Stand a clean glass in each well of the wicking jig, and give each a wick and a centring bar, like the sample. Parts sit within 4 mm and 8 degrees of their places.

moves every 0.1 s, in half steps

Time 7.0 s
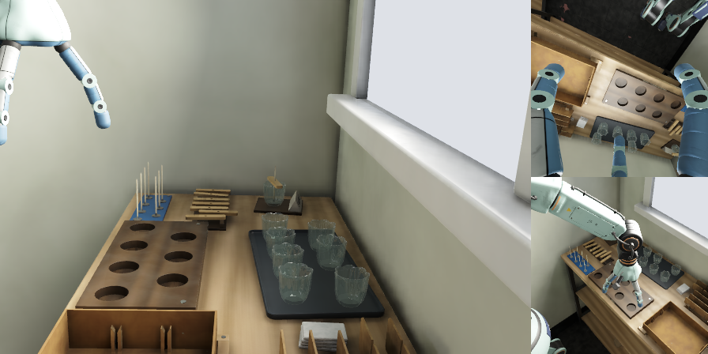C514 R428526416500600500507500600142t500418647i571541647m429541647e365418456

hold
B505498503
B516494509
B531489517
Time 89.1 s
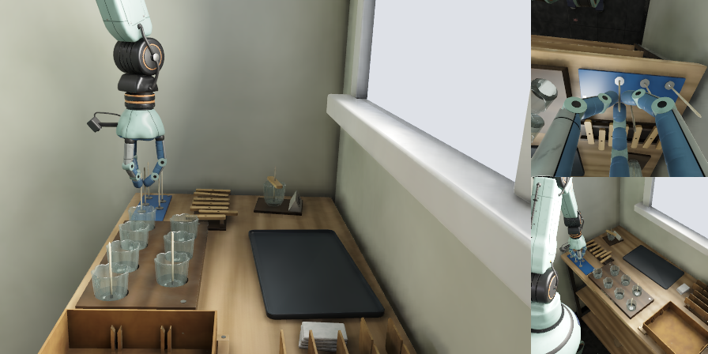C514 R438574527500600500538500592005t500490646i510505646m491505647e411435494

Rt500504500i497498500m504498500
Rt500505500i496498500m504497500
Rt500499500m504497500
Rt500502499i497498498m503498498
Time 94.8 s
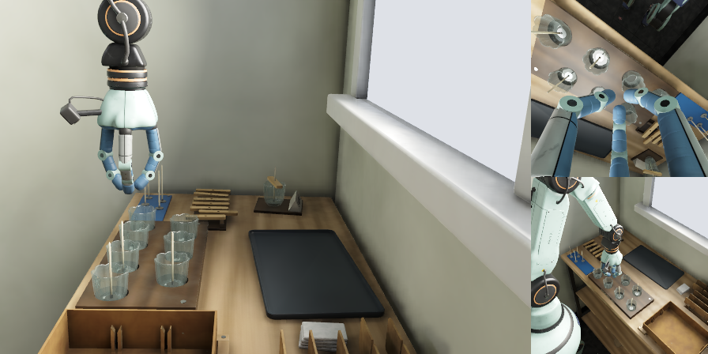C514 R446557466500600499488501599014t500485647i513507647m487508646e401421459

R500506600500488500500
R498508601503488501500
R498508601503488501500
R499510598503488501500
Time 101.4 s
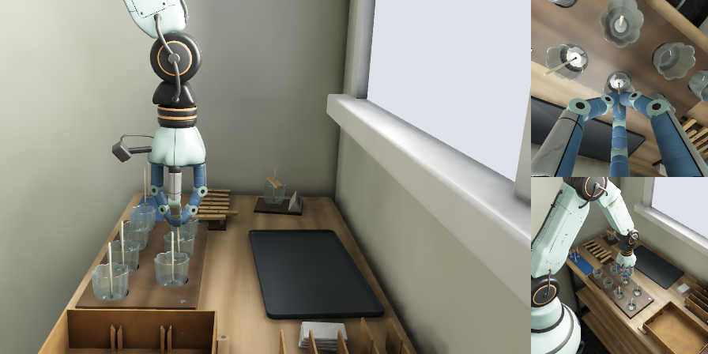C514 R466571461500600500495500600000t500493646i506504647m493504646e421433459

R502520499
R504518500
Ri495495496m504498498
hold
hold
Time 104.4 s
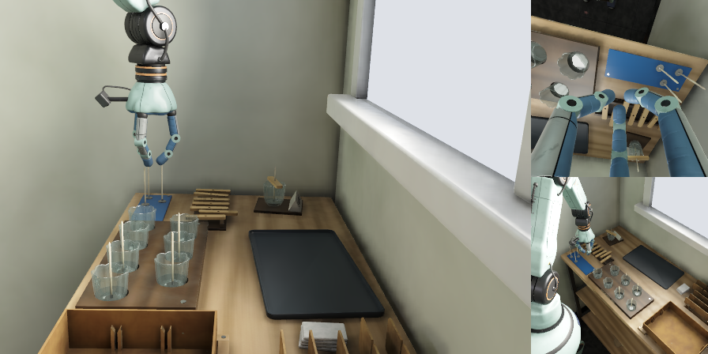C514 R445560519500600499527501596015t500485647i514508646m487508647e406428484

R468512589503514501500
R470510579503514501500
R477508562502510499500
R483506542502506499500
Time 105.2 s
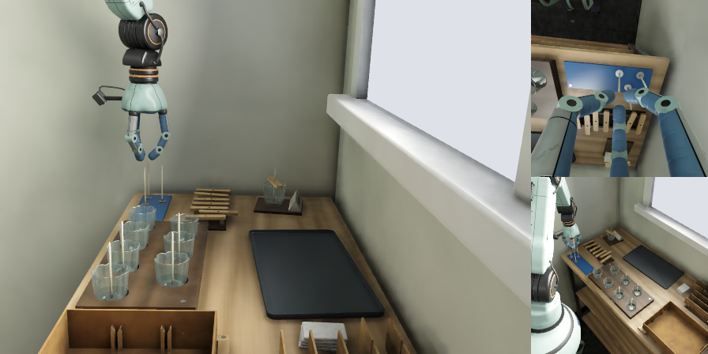C514 R437563539500600500538500592015t500485647i514508646m487508647e405432495

R500516500
R502532499
R502540499
R500538500
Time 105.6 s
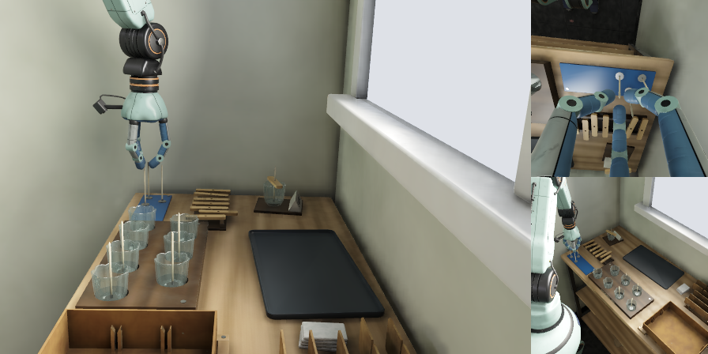C514 R437568539499600500538500592015t500485647i514508646m487508647e408435497

R500534500
R500528500
R500516500
hold
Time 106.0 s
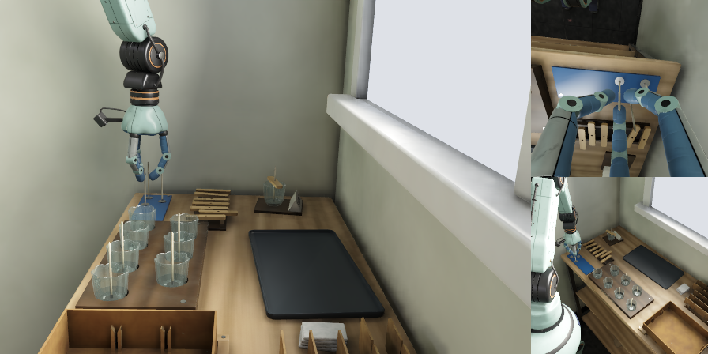C514 R437574539499600500538500592015t500485647i514508646m487508647e410439500

hold
Rt500505500i496498500m505497500
hold
Rt500505500i496498500m505497499
Rt500505500i496497500m506497499
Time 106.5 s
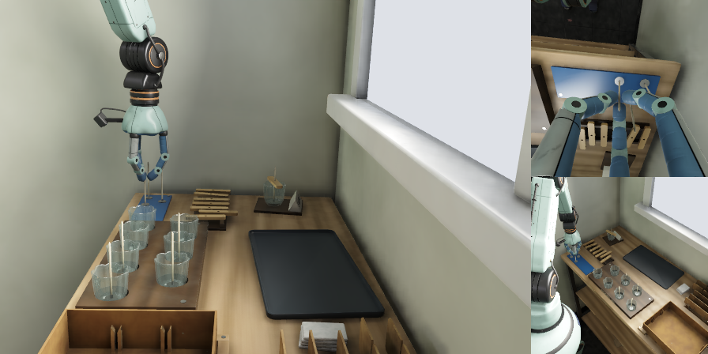C514 R437574539500600500538500593006t500489647i510506647m491505647e410439500

Rt500505500i496497500m505497500
Rt500505500i496497500
R500496500t500501499i498499499m501499499
R500474500t500504497i494497496m505497496
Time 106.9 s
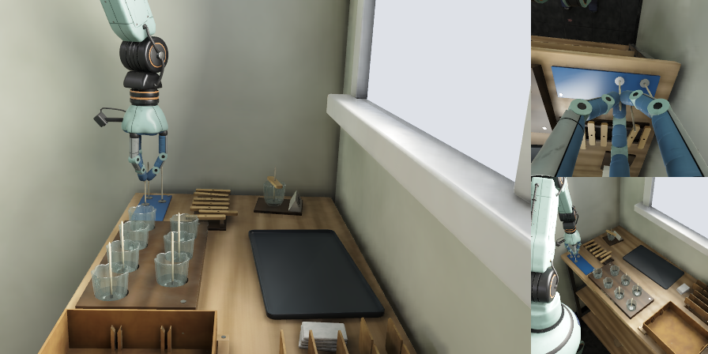C514 R437574539500600500538500593000t500492647i508505648m494504648e410438500

R499448498m506496496
R500424487500498500500m506497497
R504414471500494500500
R508422447500490500500
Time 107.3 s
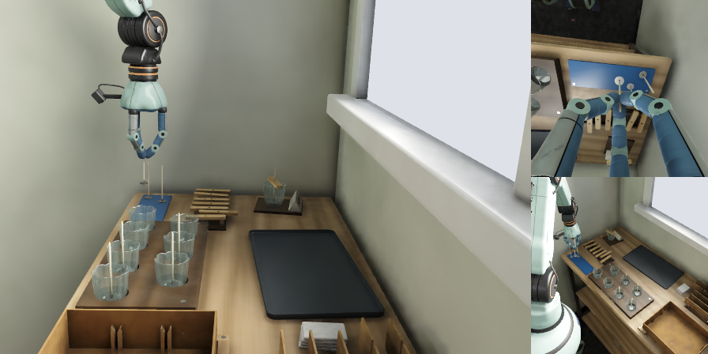C514 R438559536500600500536500593000t500493646i508504646m494503647e404430491

R510440424500486500500i495497497
R512466407500484500500
R513486400498482501500
R513496400498480501500
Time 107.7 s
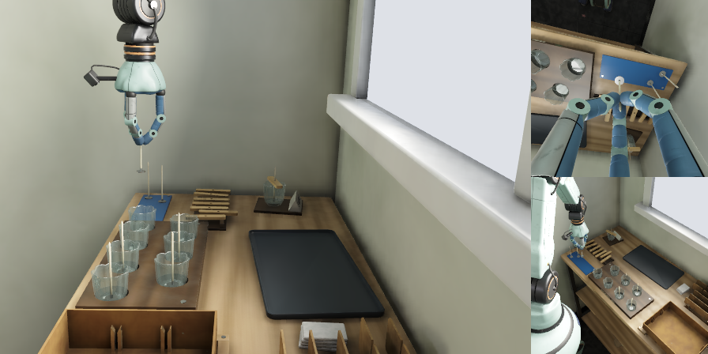C514 R440550517500600501525499597000t500493646i508504646m495503647e398422478

R513498400498480501500
R514498397497480499500
R512498398499482498500
R512500398500482500500
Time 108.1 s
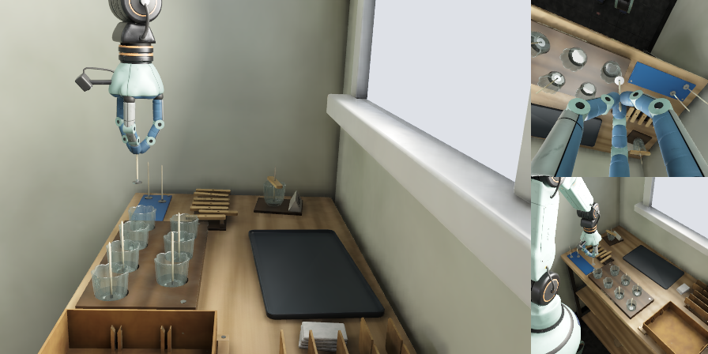C514 R443550495500600501510499599000t500493646i508504646m495503647e395419468

R513506400498482501500
R513518409497482499500
R512530420497484499500
R508538447497490499500
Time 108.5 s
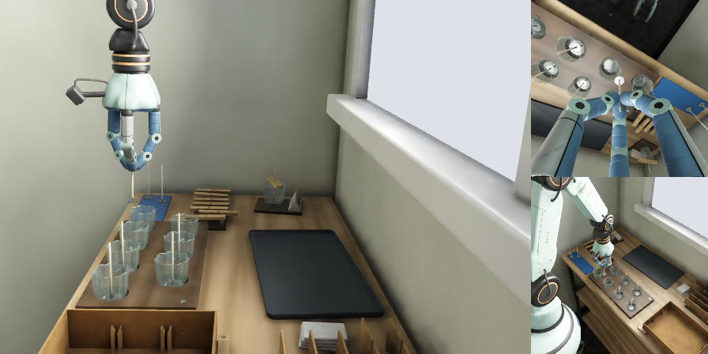C514 R445553475500600501497499600000t500493646i508504646m495503647e397419462

R506536475
R501524493
hold
hold
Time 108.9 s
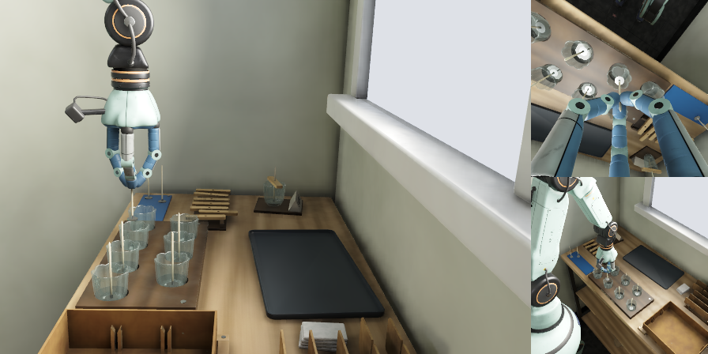C514 R446558472500600500496500600000t500493646i508504646m495503647e402421462

hold
R504520498
R504542500
R504552500
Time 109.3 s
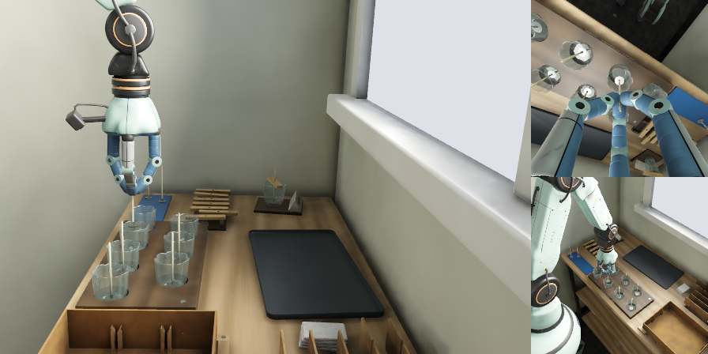C514 R446563472500600500496500600000t500493646i508504646m495503647e406423463

R503550501
R500540500
R500528500
R499520498
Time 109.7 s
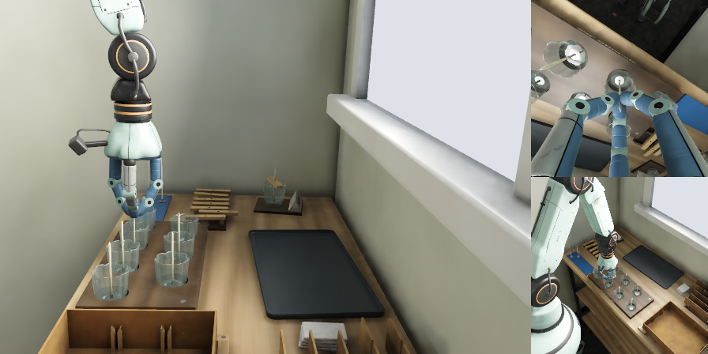C514 R446572472500600500496500600000t500493646i508504646m495503647e414428465

R499518498
R499510498
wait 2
R500504500t500502499i498498499m503499498
R500502500t500499500i499500500m501500500
R500500500t500498500i502501500m498501500
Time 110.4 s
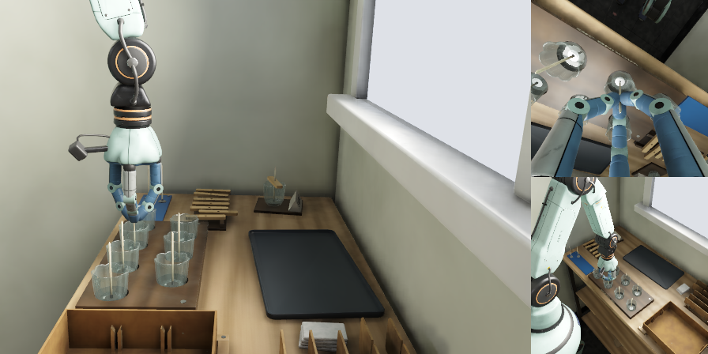C514 R446573472500600500496500600000t500492646i508504646m494503646e415429465

Rt500496500i504502500m496502500
Rt500493500i506504500m492504500
Rm492504500
Ri502502500m495503500
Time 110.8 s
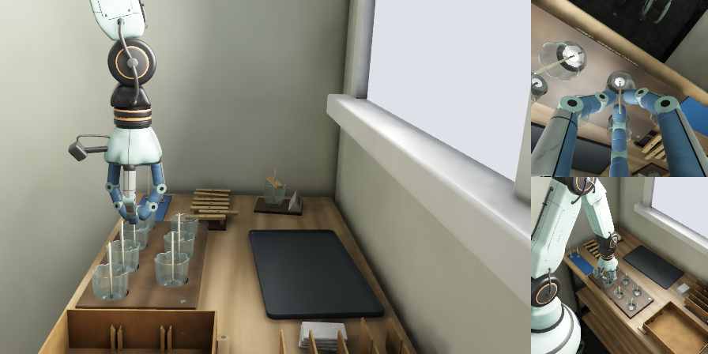C514 R446573472500600500496500600013t500485646i513508646m487507646e415429465

hold
R500496500
R500476500
R498450505500498500500
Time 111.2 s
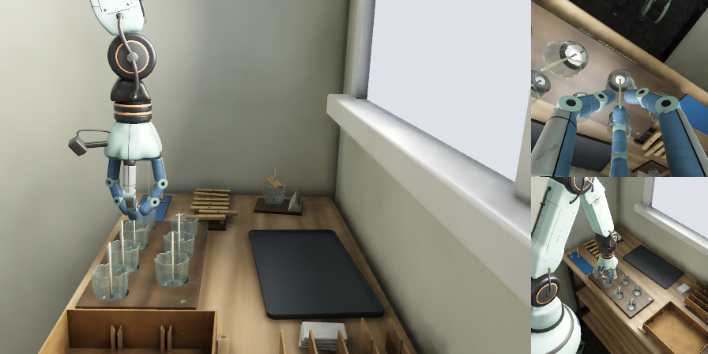C514 R446570472500600500496500600015t500485646i513508646m486508646e413428465

R498430523500496500500
R499424543500494500500
R500442569501490502500
R499468589501488502500
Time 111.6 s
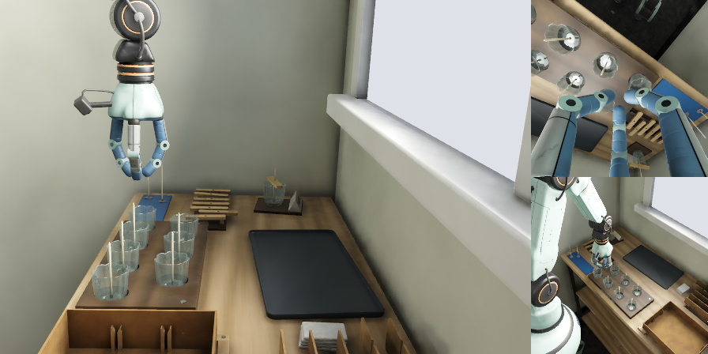C514 R446556483500600500490500599015t500485646i513508646m486508646e401421465

R499492598500488500500
R498506601500486500500
R498514601501486502500
R499516603503486501500
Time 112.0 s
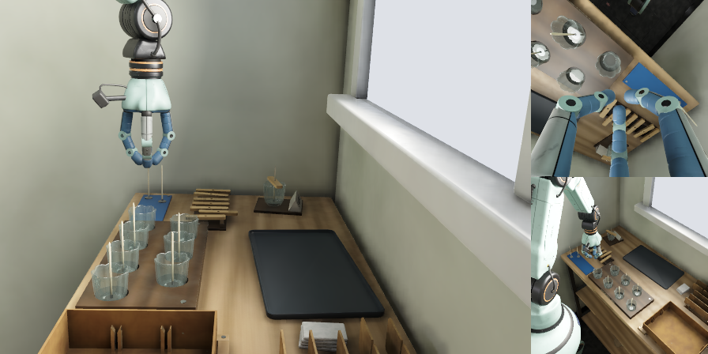C514 R446557505500600499480501598015t500485646i513508646m486508646e403424474

R498514601503486501500
R497514599502486499500
R498514601502486499500
R499514598503488501500
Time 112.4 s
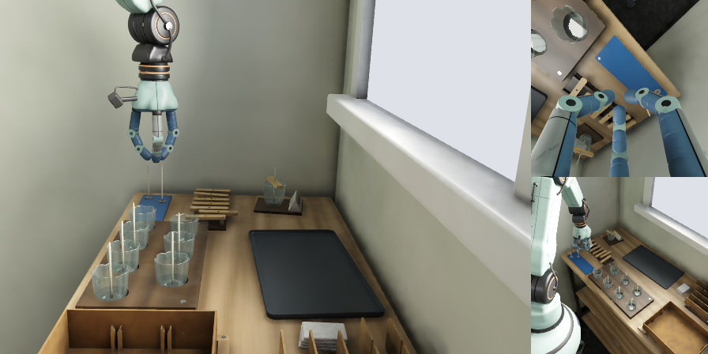C514 R446560527500600499470501595015t500485646i513508646m486508646e407429486

R500514596503488501500
R498512588500488500500
R499510570500490500500
R499508547502494499500
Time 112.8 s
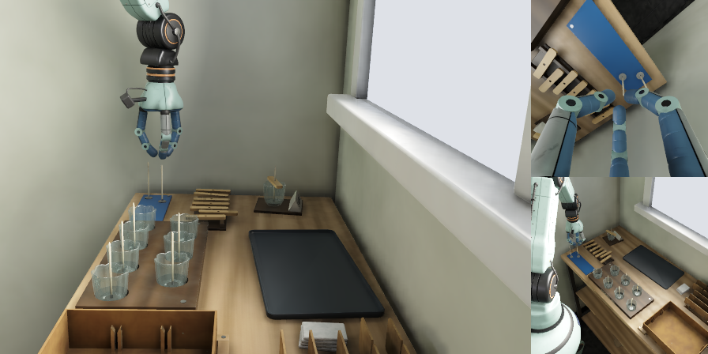C514 R445563544500600499462501593015t500485646i513508646m486508646e409436497

R500504522
hold
hold
hold
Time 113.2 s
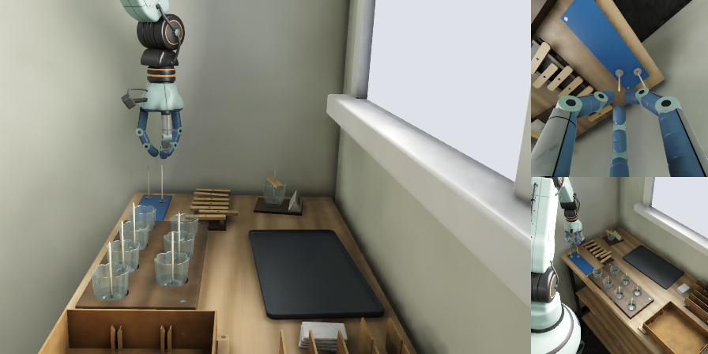C514 R445563546500600500462500593015t500485646i513508646m486508646e409437498

R500514500
R500530500
R500540500
R499540498
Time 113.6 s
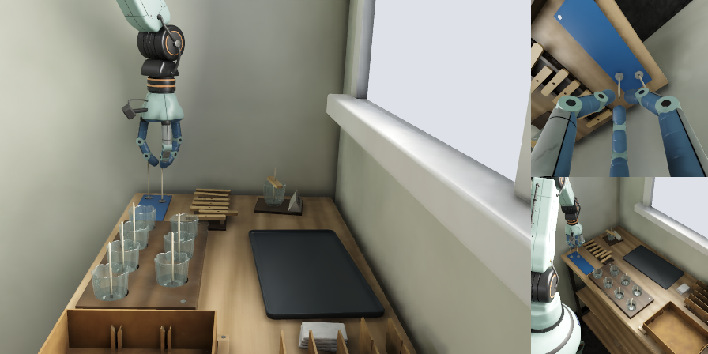C514 R445569546500600500462500593015t500485646i513508646m486508646e411439501

R499536498
R500528500500498500500
R500516500
hold
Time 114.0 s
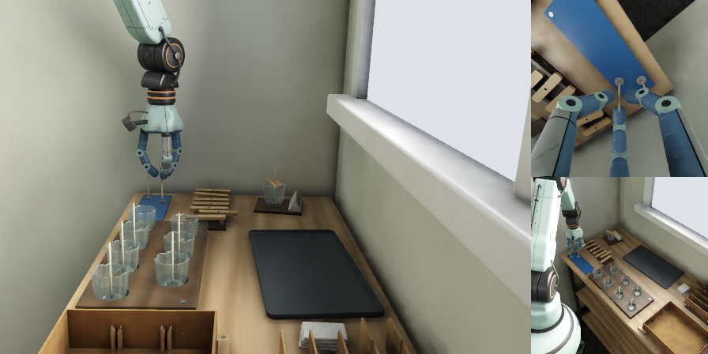C514 R445574546500600500461500592015t500485646i513508646m486508646e413443503

R500500500
hold
Rt500504500i497498500m503498500
hold
Rt500504500m504498500
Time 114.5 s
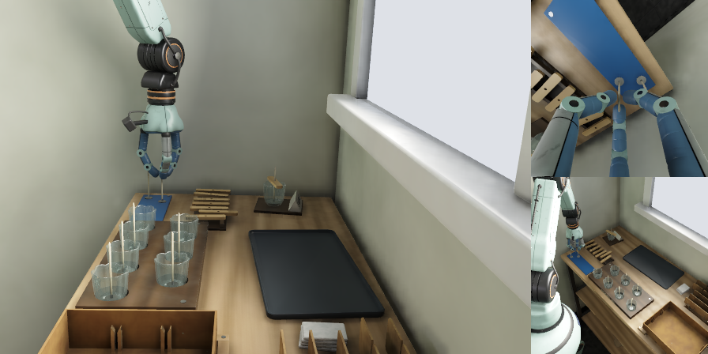C514 R445574546500600500461500592009t500488646i511507646m489506646e413443503

Rt500504500i497498500m504498500
Rt500504500i497498500m504498500
Rt500504500i497498500m504498500
Rt500504500i496498500m504498500
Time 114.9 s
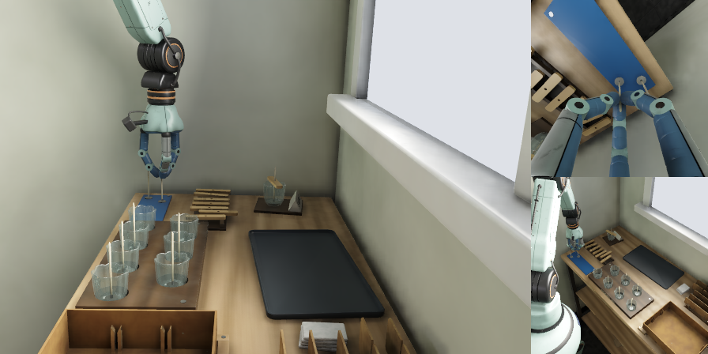C514 R445574546500600500461500592001t500492646i508505646m492504647e413443503

Rt500499500i496498500m504498500
Rt500501500i498499499m502499499
Rt500504497i495497496m505497496
R500496500
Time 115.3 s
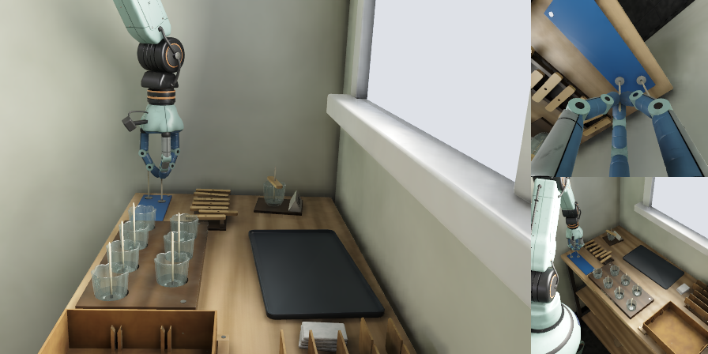C514 R445574546500600500461500592000t500493646i507504646m494503646e413443503

R500472500i496497497
R501444497
R505422487500502500500t500503499m504498498
R509416469500506500500
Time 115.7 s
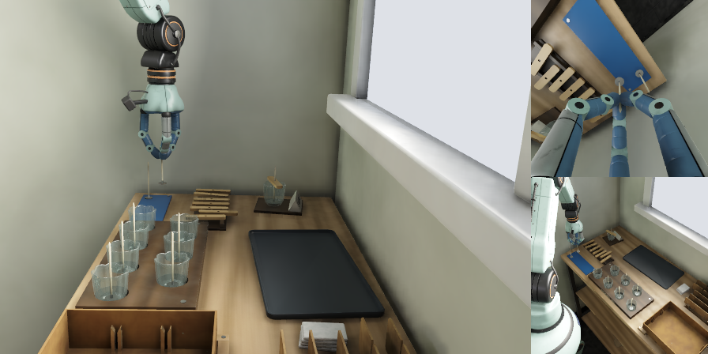C514 R446563544500600500462500592000t500493646i507504646m494503646e409437498

R519438439500510500500
R529470414498514501500
R533494404498516501500
R534504401500516500500
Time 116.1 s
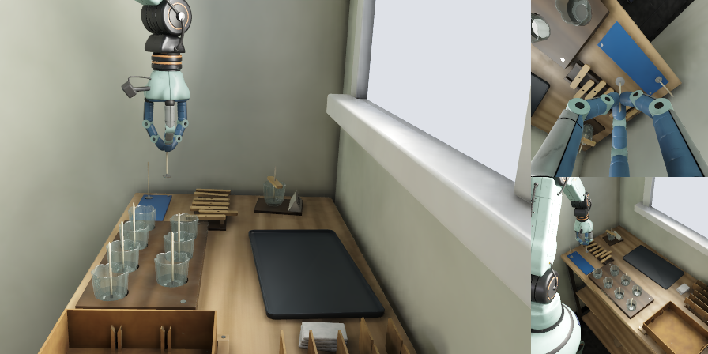C514 R452555525500600500472500596000t500493646i507504646m494504646e407430486

R533508399500516500500
R534508397500518500500
R532508397498518501500
R533506399498516501500
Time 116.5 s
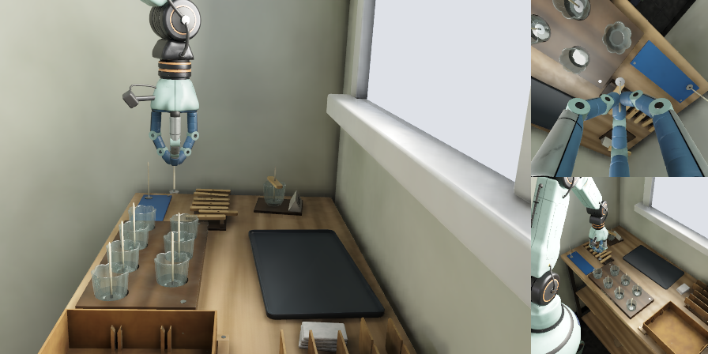C514 R459557503499600501485499599000t500493646i507504646m494504646e410428476

R533506404497514499500
R529506410497514499500
R522506431500512500500
R515504453500508500500
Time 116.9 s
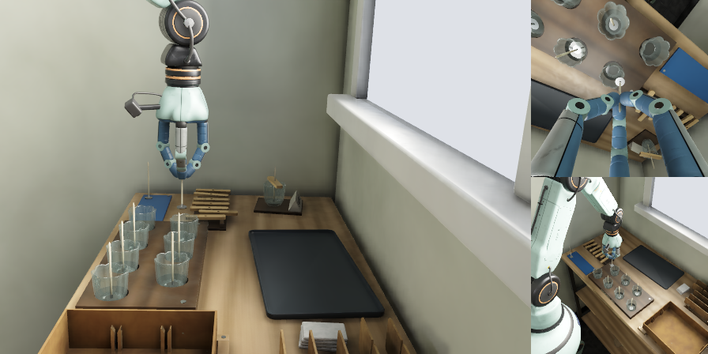C514 R465558486499600501494499600000t500493646i507504646m494504646e412428469

R508502476497504499500
hold
hold
hold
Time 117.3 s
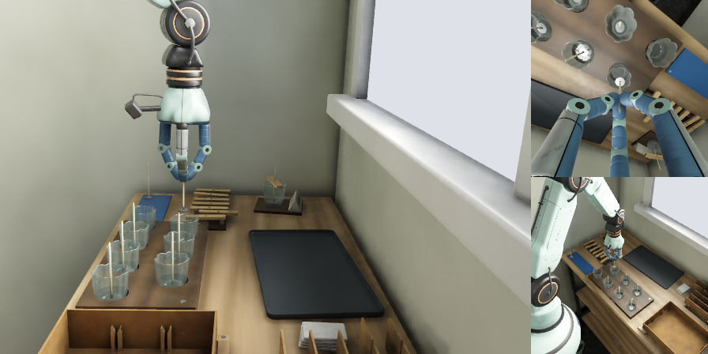C514 R465558484500600500495500600000t500493646i507504646m494504646e413428468

R502522499
R501542497
R501552497
R500552500
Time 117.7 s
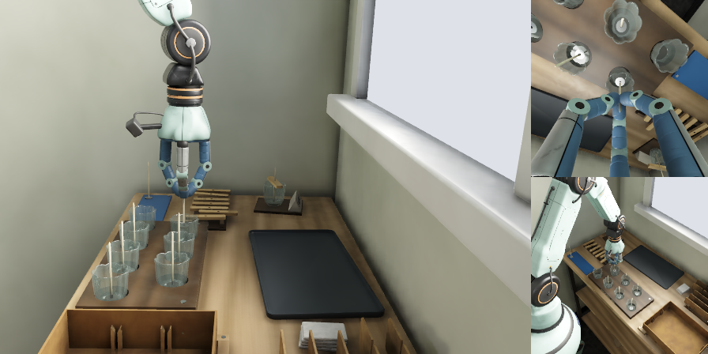C514 R466567483500600500495500600000t500493646i507504646m494504646e418432469

R500540500
R500526500
R500520500
R500518500
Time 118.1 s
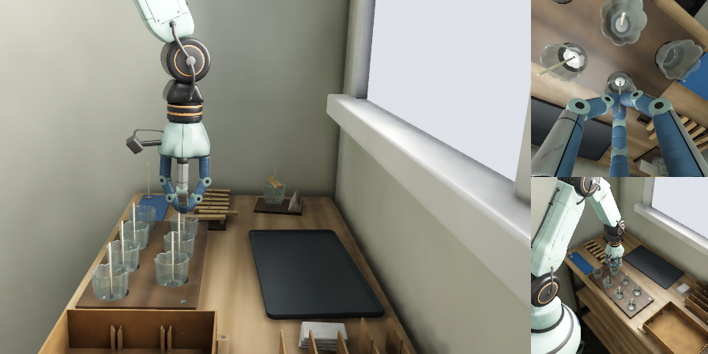C514 R466572483500600500495500600000t500493646i507504646m494504646e422435470

R500512500
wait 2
R500502500t500502499i498499499m501499499
Rt500499500i499500500m501500500
R500502500t500498500i502501500m498501500
Rt500496500i504502500m496502500
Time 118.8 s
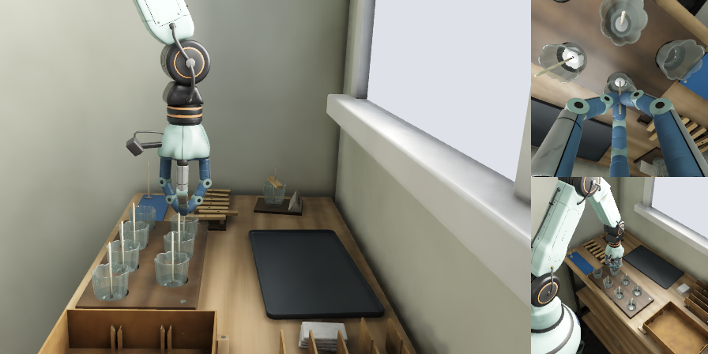C514 R466573483500600500495500600002t500492646i508505646m493504646e423436470

Rt500493500i506503500m494503500
Rm494503501
Ri503502501
hold
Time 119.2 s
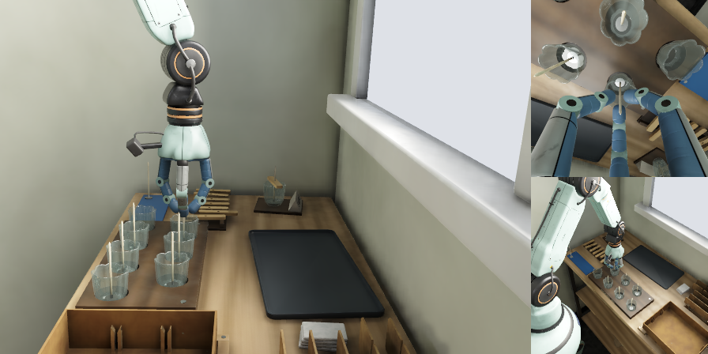C514 R466573483500600500495500600013t500485646i513507646m487507646e423436471

R500494500
R498474501m500501500
R496450506
R492432520
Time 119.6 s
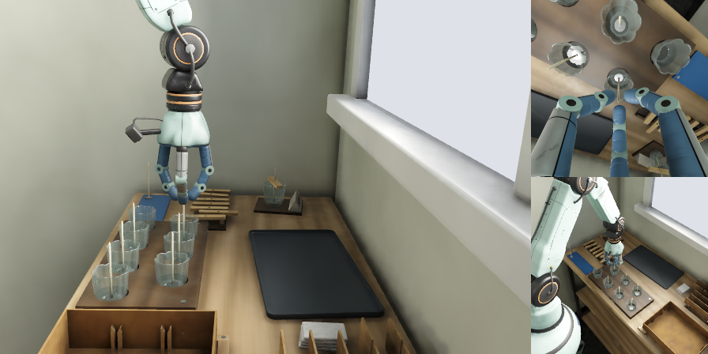C514 R465566484500600500495500600015t500485646i514508647m487508646e419433470

R484424539
R473442562
R465468579
R464492589
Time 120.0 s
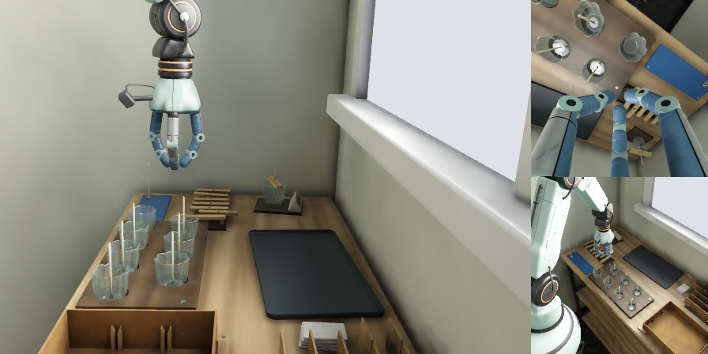C514 R459555499500600499495501600015t500485646i514508647m487508646e409426472

R462506595
R461514593
R459514594
R458514592
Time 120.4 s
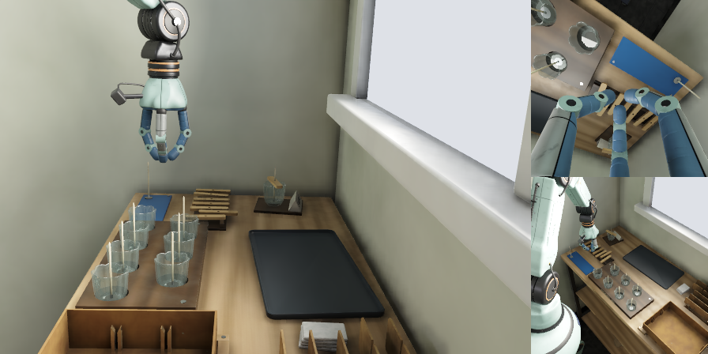C514 R450558519500600499495501600015t500485646i514508647m487508646e408428482

R460514591
R462514590
R462514590
R463514587
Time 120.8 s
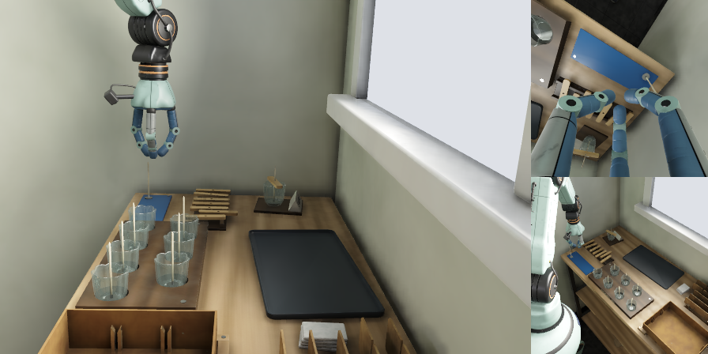C514 R442561539500600499495501600015t500485646i514508647m487508646e407432493

R465512579
R473508562
R483506542
R491504522
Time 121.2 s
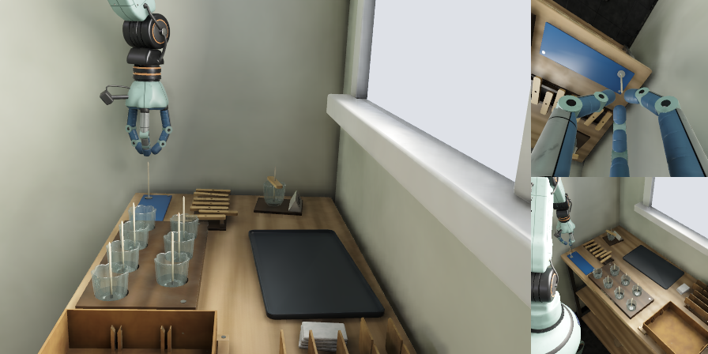C514 R437563551500600499495501600015t500485646i514508647m487508646e405436501

hold
hold
hold
R502514499
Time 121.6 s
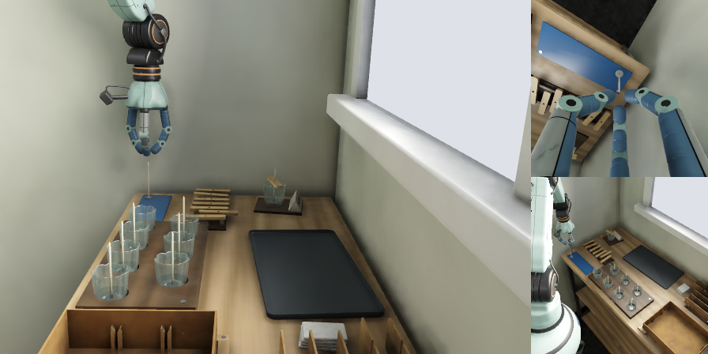C514 R437563551500600500495500600015t500485646i514508647m487508646e405436501

R503530501
R501540502
R500540500
R499536498
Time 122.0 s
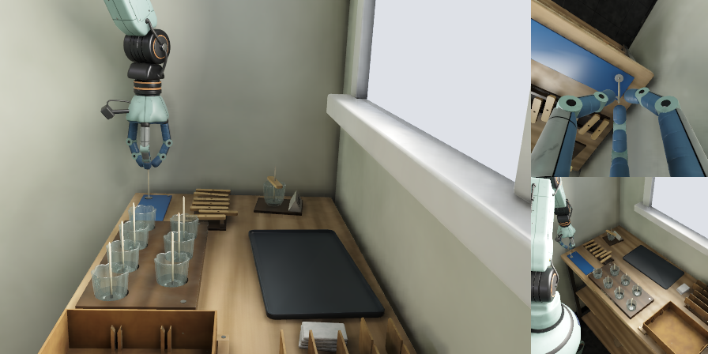C514 R437571551500600500495500600015t500485646i514508647m487508646e408440505

R499528498
R500516500
hold
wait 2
Rt500504501i496497500m504497500
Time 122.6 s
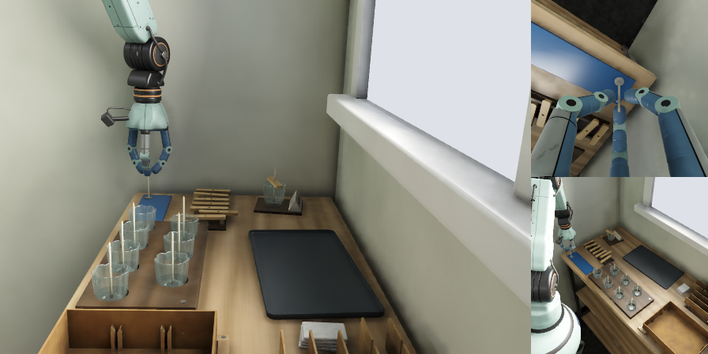C514 R437574551500600500495500600015t500485646i514508647m487508646e409442506

hold
Rt500504500i496497500
Rt500506500i495498500m504498500
Ri495498500m504498500
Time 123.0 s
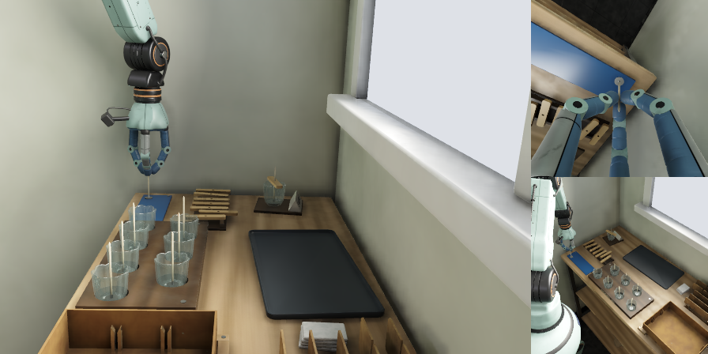C514 R437574551500600500495500600003t500491647i509505647m491505647e409442506

Rt500505500i495498500m504498500
Rt500499500i496497500m505497500
Rt500504498i495497497m504497497
Rt500505497i494496496m506497496
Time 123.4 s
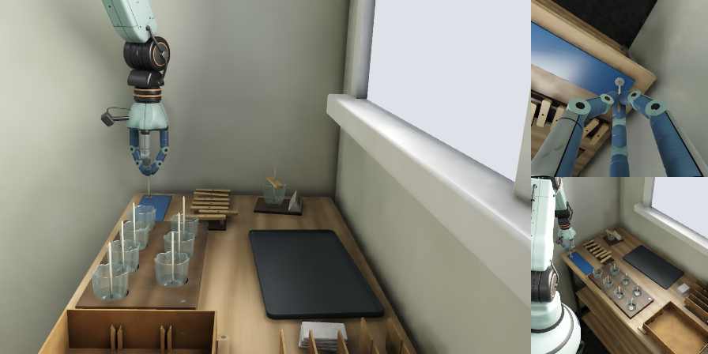C514 R437574551500600500495500600000t500492647i507503647m493503647e409442506

Ri494497496m505498496
R500488500i495498496
R500464500
R501438493m505497497
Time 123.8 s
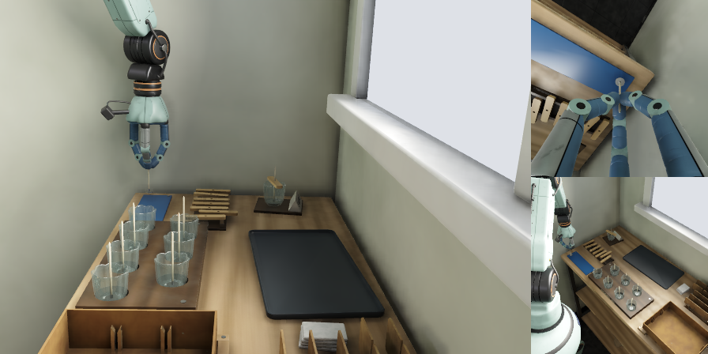C514 R437569551500600500495500600000t500493647i507504646m493504646e408440505

R502418486
R505424464
R510450435
R513476413
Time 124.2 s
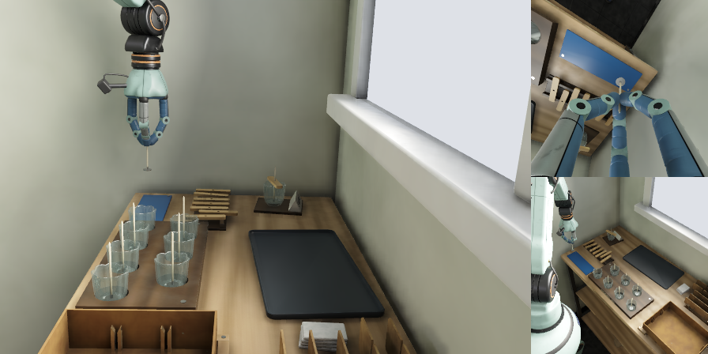C514 R438555541500600500495500600000t500493647i507504646m493504646e403430494

R514496406
R514506402
R515510404
R515510404
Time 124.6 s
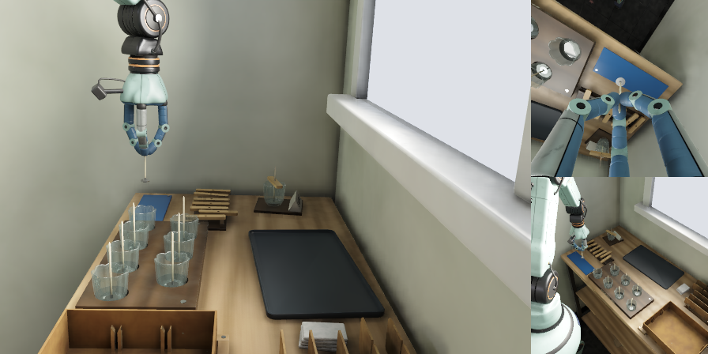C514 R442556520500600501495499600000t500493647i507504646m493504646e403426483

R515508404
R512508407
R512508412
R510506426
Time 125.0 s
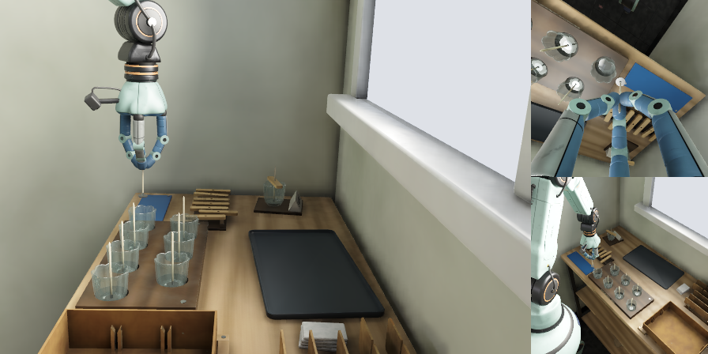C514 R444558500500600500495500600000t500493647i507504646m493504646e403424474

R508504445
R505502469
R503502487
R501500497
